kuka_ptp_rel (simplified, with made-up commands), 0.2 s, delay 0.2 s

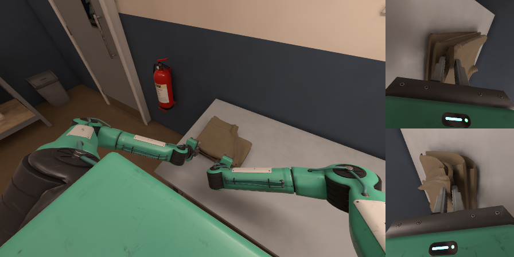R joints 69 0 -122 95 13 -88 32, 533 77 861, 81 -2 -59, -59 1 -81, 11. L joints 33 56 -79 116 -13 -57 0, 536 265 859, 80 -2 -60, 60 -2 80, 20. Torso joints 756. Base. Head 32 49. Camera 122 43 1544, 56 34 -75, 52 -85 0

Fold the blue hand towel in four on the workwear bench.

R: PTP_REL {A1 -0.16, A2 0.03, A3 -0.05, A4 0.67, A5 -0.16, A6 -0.70, A7 0.21}
R: GRIP(26.0)
L: PTP_REL {A1 -0.41, A2 0.25, A3 -0.02, A4 0.59, A5 -0.43, A6 -0.35, A7 0.20}
L: GRIP(26.5)
